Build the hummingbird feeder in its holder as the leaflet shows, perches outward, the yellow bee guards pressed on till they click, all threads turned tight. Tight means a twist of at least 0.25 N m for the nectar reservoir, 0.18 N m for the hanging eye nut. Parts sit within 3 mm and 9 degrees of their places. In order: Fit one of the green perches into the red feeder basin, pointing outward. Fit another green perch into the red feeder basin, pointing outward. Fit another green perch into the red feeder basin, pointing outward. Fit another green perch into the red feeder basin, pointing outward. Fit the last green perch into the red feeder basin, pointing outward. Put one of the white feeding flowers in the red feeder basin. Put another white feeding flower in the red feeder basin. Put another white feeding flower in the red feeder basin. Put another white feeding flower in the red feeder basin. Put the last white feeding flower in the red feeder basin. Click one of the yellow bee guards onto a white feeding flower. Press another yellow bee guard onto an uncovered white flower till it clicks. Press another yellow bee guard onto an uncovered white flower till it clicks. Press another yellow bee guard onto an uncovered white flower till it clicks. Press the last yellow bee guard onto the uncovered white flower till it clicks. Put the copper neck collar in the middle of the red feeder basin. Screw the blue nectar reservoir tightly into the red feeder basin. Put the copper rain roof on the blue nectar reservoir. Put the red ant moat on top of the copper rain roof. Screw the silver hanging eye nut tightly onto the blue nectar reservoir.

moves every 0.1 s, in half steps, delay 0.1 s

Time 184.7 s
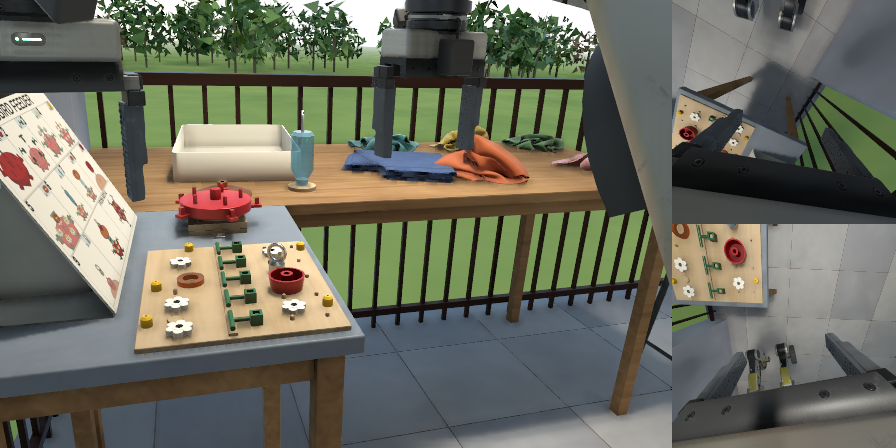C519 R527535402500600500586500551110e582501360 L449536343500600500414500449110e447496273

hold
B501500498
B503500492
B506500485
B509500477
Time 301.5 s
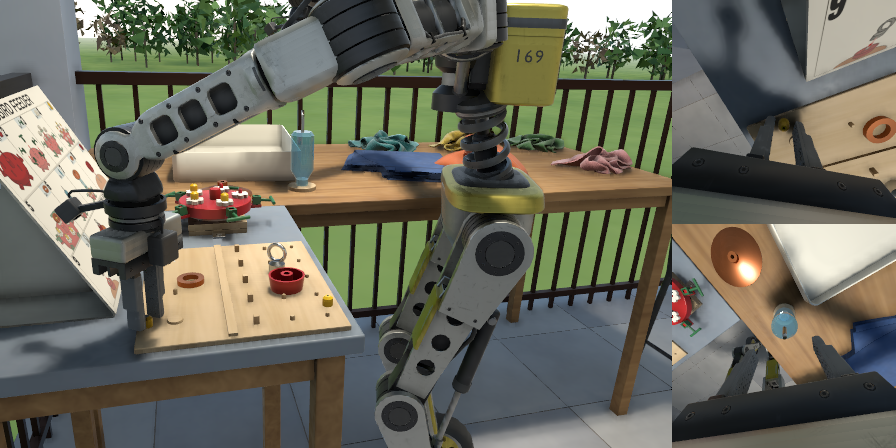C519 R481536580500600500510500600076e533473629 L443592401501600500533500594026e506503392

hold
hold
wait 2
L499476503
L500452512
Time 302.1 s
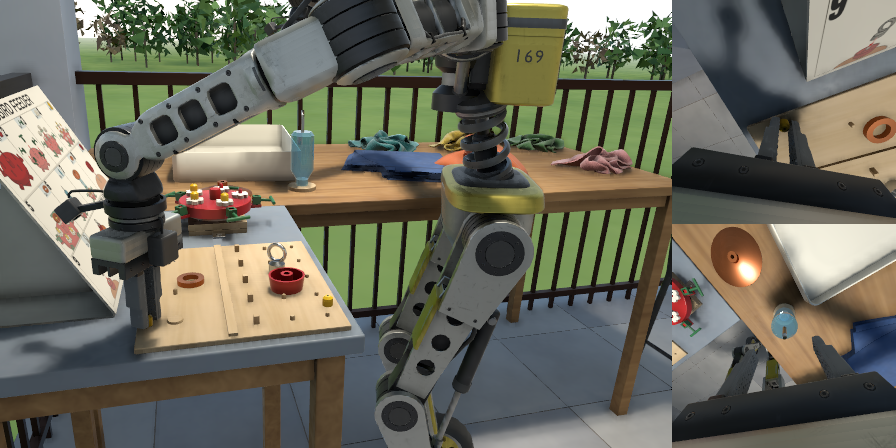C519 R481536580500600500510500600076e533473629 L443592401501600500533500594014e506503392

L504446536e509476492
L508456564e505476497
L511468589e489482505
L512476605
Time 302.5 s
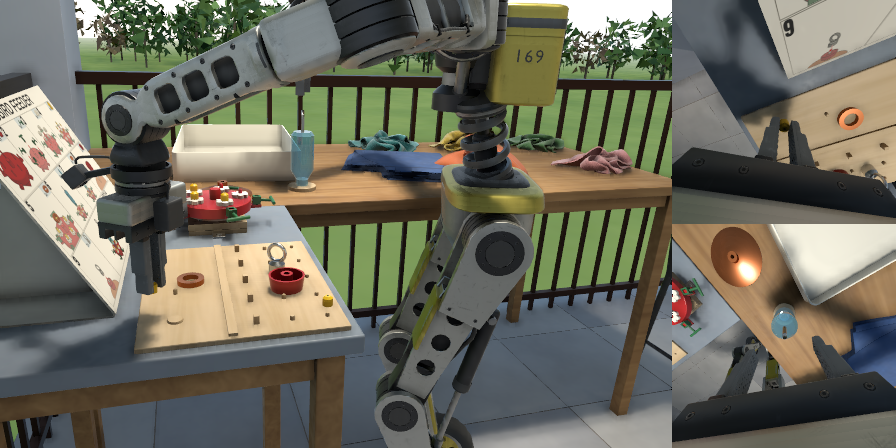C519 R481536580500600500510500600076e533473629 L444582408500600500533500594014e508499390

L514480615
L513478621
L513480621
L513480621
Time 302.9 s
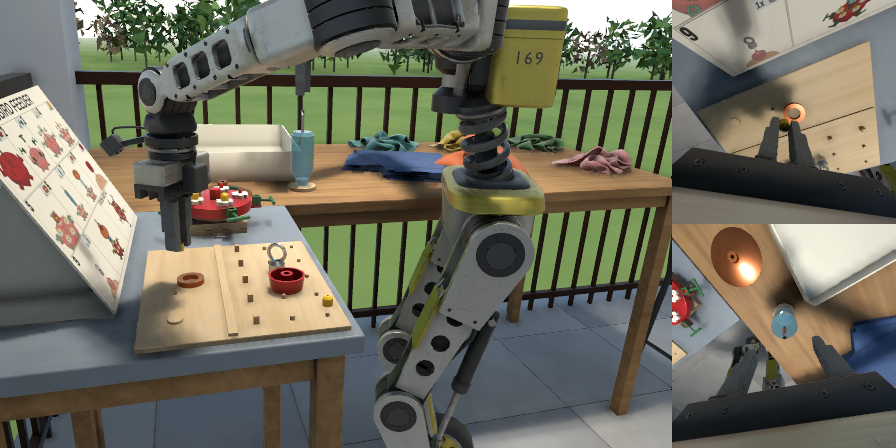C519 R481536580500600500510500600076e534474629 L447577432500600499533501594014e502497394

L514480620
L514480620e450488555
L514480620e448490563
L514480623e447494573
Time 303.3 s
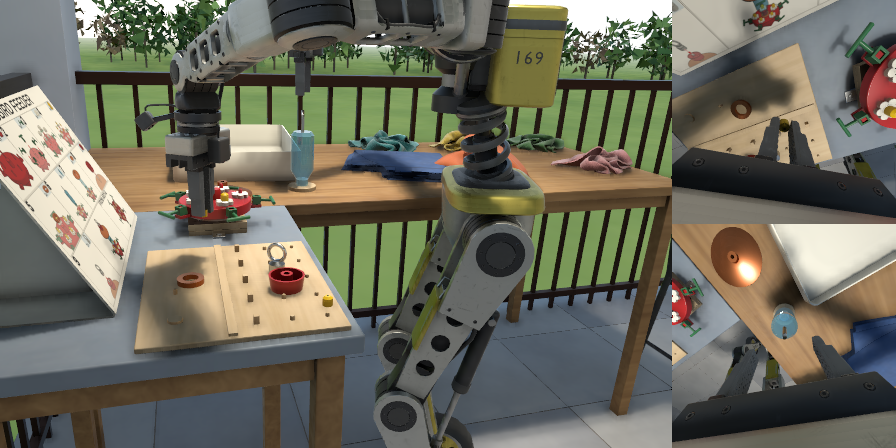C519 R481536580500600500510500600076e533474629 L450572458500600499533501594014e491495405

L514482620e452496577
L513480618e457492581
L512480617e462492587
L512482612
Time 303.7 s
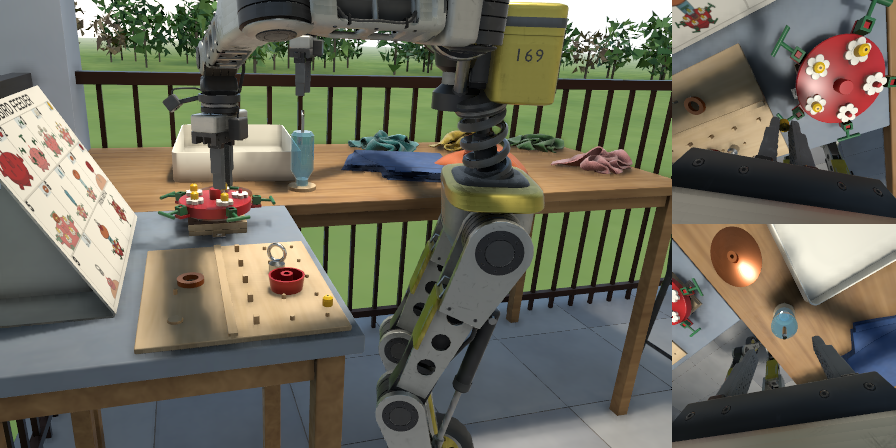C519 R482536580500600500510500600076e533473629 L453568485501600499533501594014e481494422

L510498596
L509514575
L505532544
L502540518
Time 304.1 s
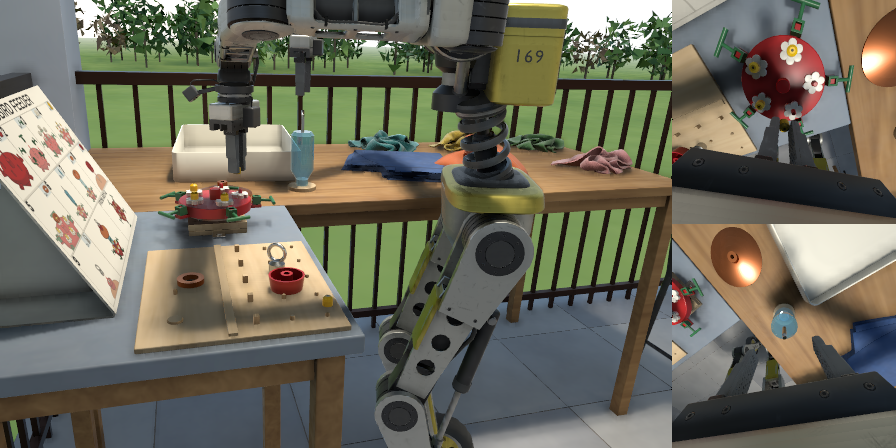C519 R481536580500600500510500600076e533473629 L455567506501600499533501594014e475494439

L501528504
hold
hold
hold
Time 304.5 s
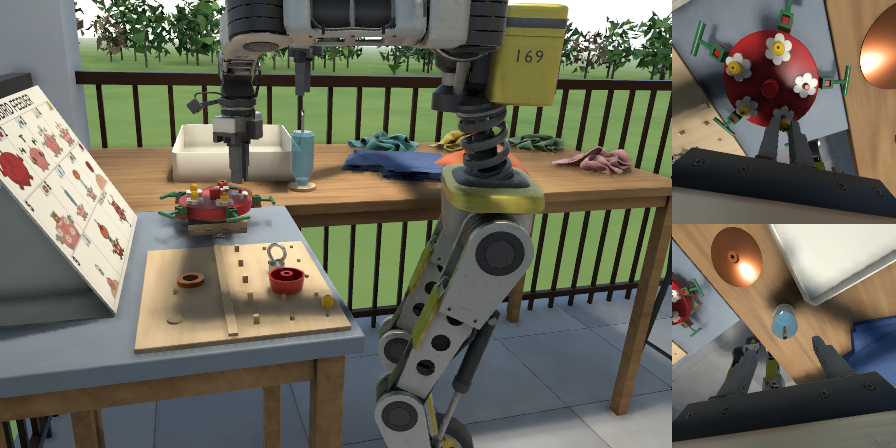C519 R481536580500600500510500600076e533473629 L455573508500600500533500594014e475498442

L499512498
L499524498
L500530500
L500526500
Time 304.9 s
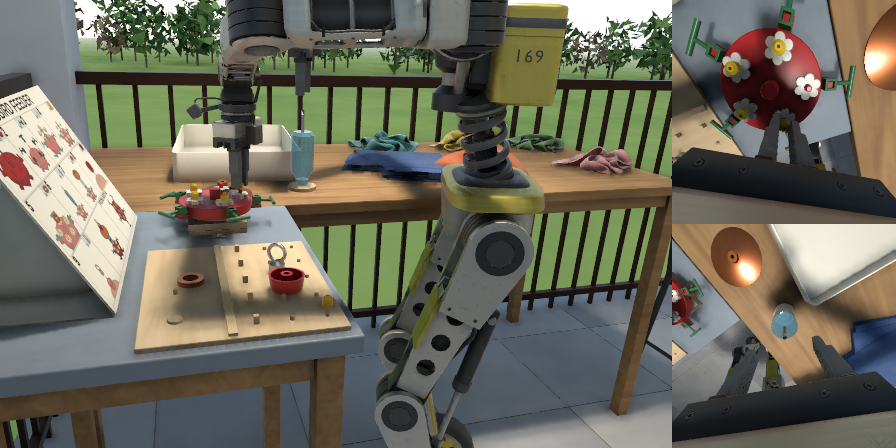C519 R481536580500600500510500600076e533473629 L455576508501600500533500594014e475499442

L500516500
hold
hold
L499502498
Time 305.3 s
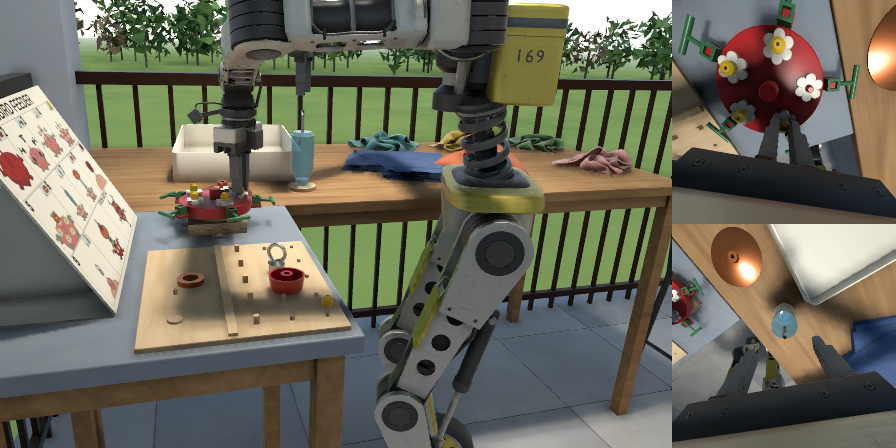C519 R482536580500600500510500600076e533473629 L455578508500600500533500594014e475500443

L499494498
L500492500
hold
hold
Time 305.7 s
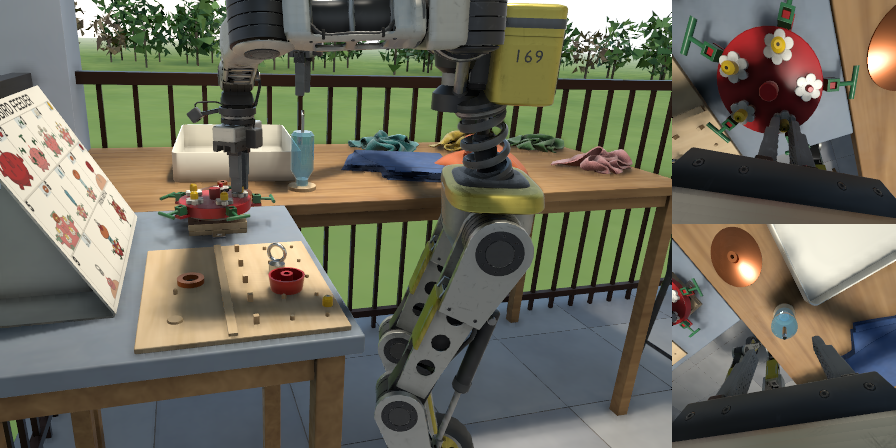C519 R481536580500600500510500600076e533473629 L455577508501600500533500594014e475500442

L498498501
hold
L500502500
L500506500
hold
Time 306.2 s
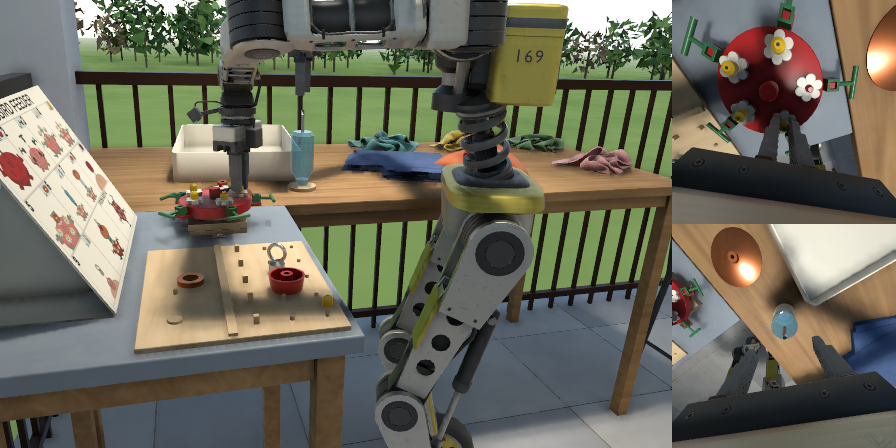C519 R481536580500600500510500600076e534473629 L455577508500600500533500594014e475500443

L500502500500500500512
hold
hold
hold
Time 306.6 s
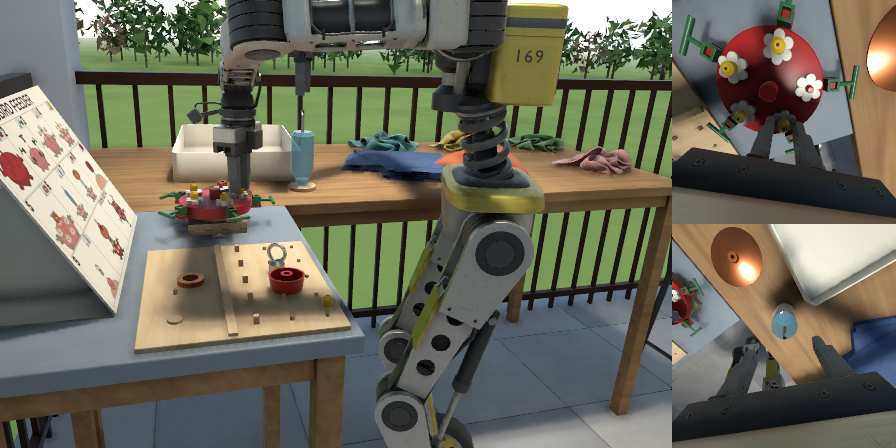C519 R481536580500600500510500600076e533473629 L455578508500600500533500594026e475500443

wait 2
L503476493500502500500
L508454483
L520458461500504500500
L534478435500508500500
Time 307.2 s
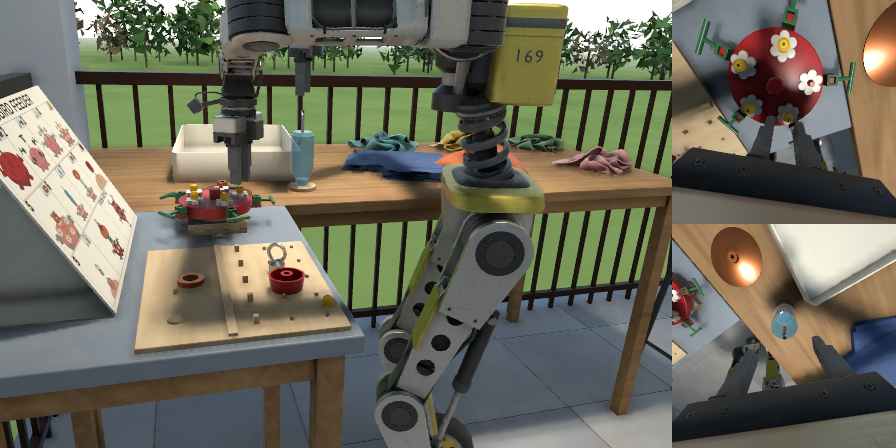C519 R481536580500600500510500600076e533473629 L456572505500600500534500594026e475498440

L544492411500510500500
L552500397500512500500e537484404
L556504392500512500500
L557504391499512498500
